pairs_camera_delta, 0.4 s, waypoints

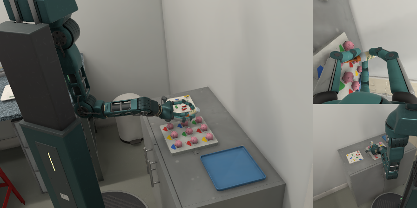R 163 40 1511, 99 5 13, 14 -31 -94, 27, tips 0 -21 152, 18 10 152, -19 11 153. Base. Camera 943, -11 -84 -53

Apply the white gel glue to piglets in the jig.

position x=+5 y=+4 z=+0 grip=-15 thumb thumb_x=+0 thumb_y=+3 thumb_z=-2 index index_x=-3 index_y=+0 index_z=-1 middle middle_x=+6 middle_y=-6 middle_z=-3 | base forward=+0 left=+0 turn_left=+0.0
